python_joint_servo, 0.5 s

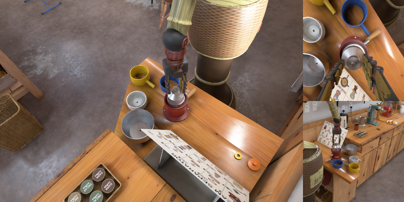R joints 96 28 36 86 0 29 -47, -29 -566 196, 0 0 -100, 75 66 0, 50. Torso joints 410. Base. Camera 209 -1047 921, -35 43 -83, 87 49 -11
arm.servo_j([1.676, 0.496, 0.632, 1.503, -0.001, 0.508, -0.822])
arm.gripper.move(0.050)
torso.move(0.410)
base.move(0.000, 0.000, 0.000)

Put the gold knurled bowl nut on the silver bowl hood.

arm.servo_j([1.590, 0.454, 0.600, 1.506, 0.005, 0.575, -0.812])
base.move(0.000, 0.000, 0.001)
